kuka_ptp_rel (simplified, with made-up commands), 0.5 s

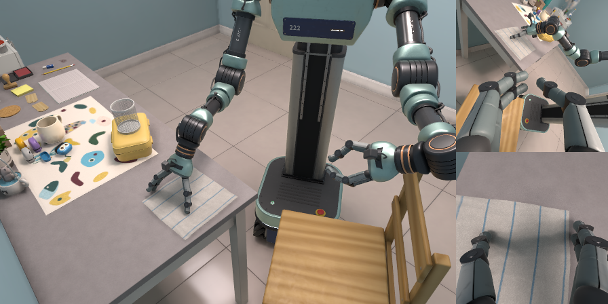R joints 21 8 75 -7 -63 106, 654 -356 21, 53 -24 -81, -29 -95 9, 126, tips 0 -77 145, 12 74 147, -12 74 147. L joints 59 7 37 65 -111 35, 624 115 246, -22 -84 -49, -83 -11 55, 13, tips 0 16 146, 12 -14 146, -12 -14 146. Torso joints 695. Camera 1264 85 814, -71 -27 -65, -31 95 -5

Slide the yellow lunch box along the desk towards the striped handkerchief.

R: PTP_REL {A1 12.96, A2 -3.08, A3 -19.91, A4 -4.23, A5 6.86, A6 1.77}
R: SET_thumb({thumb_x 0.0, thumb_y 1.0, thumb_z 0.1})
L: PTP_REL {A1 -0.12, A2 0.01, A3 0.26, A4 0.06, A5 -0.04, A6 0.12}
L: GRIP(13.1)
